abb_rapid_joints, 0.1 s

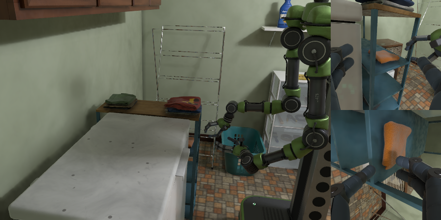R joints 9 -15 98 5 -70 -19, 491 -241 691, 80 13 -59, 58 9 81, 31, tips 0 -25 146, 12 23 147, -12 23 147. L joints -17 -17 71 112 -68 -44, 394 -24 749, 80 -59 8, -60 -80 0, 99, tips 0 59 146, 12 -57 147, -12 -58 147. Torso joints 588. Base. Camera 441 1462 1496, 19 -91 -36, -98 -20 2
T_ROB_R: MoveAbsJ [8.9,-14.6,97.9,4.6,-70.2,-19.1], vmax, fine, tool0;
T_ROB_R: g_MoveTo 30.7;
T_ROB_R: Set_thumb [0.0,-24.6,145.6];
T_ROB_R: Set_index [11.5,23.4,146.6];
T_ROB_R: Set_middle [-11.5,23.0,146.6];
T_ROB_L: MoveAbsJ [-17.3,-16.8,71.3,112.0,-67.8,-43.8], vmax, fine, tool0;
T_ROB_L: g_MoveTo 99.3;
T_ROB_L: Set_thumb [0.0,58.7,145.8];
T_ROB_L: Set_index [11.5,-57.4,146.9];
T_ROB_L: Set_middle [-11.5,-58.0,147.0];
Set_torso [588.1];
Set_base [0.0,0.0,0.0];

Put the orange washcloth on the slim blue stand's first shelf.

T_ROB_R: MoveAbsJ [9.9,-14.6,98.1,5.1,-70.7,-21.1], vmax, fine, tool0;
T_ROB_R: g_MoveTo 30.3;
T_ROB_R: Set_thumb [0.0,-24.3,145.5];
T_ROB_R: Set_index [11.5,24.0,146.8];
T_ROB_R: Set_middle [-11.5,22.7,146.5];
T_ROB_L: MoveAbsJ [-18.5,-16.5,71.1,113.0,-66.7,-44.2], vmax, fine, tool0;
T_ROB_L: g_MoveTo 99.8;
T_ROB_L: Set_thumb [0.0,59.0,145.8];
T_ROB_L: Set_index [11.5,-57.8,146.8];
T_ROB_L: Set_middle [-11.5,-58.4,147.0];
